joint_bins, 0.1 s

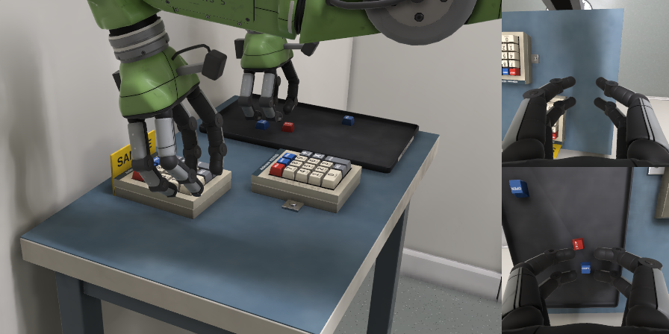R joints -8 24 11 60 134 130 51, 541 -125 25, -15 0 -99, 0 100 0, 24, tips 18 -20 131, 18 20 131, -18 20 130, -18 -20 130. L joints 9 2 60 35 117 156 15, 478 250 102, -31 -10 -95, -2 99 -11, 30, tips 18 23 146, 18 -23 147, -18 -23 147, -18 23 147. Torso joints 819. Base. Camera 126 841 452, 38 -81 -44, -90 -44 2

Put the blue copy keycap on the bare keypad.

128 128 128 128 128 128 128 48 128 128 128 128 128 128 128 128 128 128 128 128 128 128 128 128 128 128 128 60 128 128 128 128 128 128 128 128 128 128 128 128 128 128 128 128
